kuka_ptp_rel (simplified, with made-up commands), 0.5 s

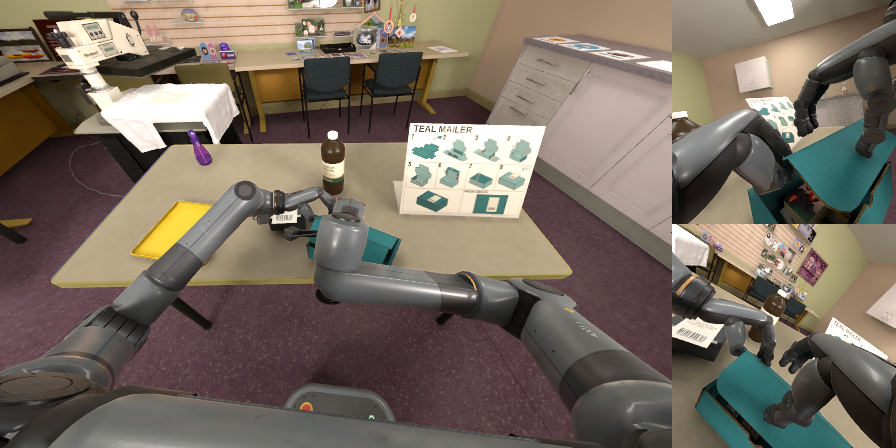R joints 45 29 -68 125 0 -105 91, 486 29 885, 27 5 -96, 95 -16 26, 61, tips 17 7 124, 27 84 125, 6 84 125, -16 84 121. L joints 19 41 -19 105 104 -51 -26, 549 59 855, -10 -72 -69, -60 59 -54, 4, tips 13 -30 122, 24 -50 124, 6 -52 124, -13 -51 119. Torso joints 557. Base. Head 6 49. Camera 128 7 1310, 66 6 -75, 10 -100 0

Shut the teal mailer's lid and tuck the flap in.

R: PTP_REL {A1 -0.32, A2 2.04, A3 0.03, A4 -4.00, A5 0.43, A6 6.02, A7 0.31}
R: GRIP(64.0)
R: SET_thumb({thumb_x 0.8, thumb_y 1.7, thumb_z 0.0})
L: PTP_REL {A1 0.07, A2 0.10, A3 0.02, A4 0.17, A5 -0.04, A6 0.04, A7 0.24}
L: GRIP(0.0)
L: SET_thumb({thumb_x 1.6, thumb_y 0.5, thumb_z 0.9})
SET_torso({t1 -1.4})
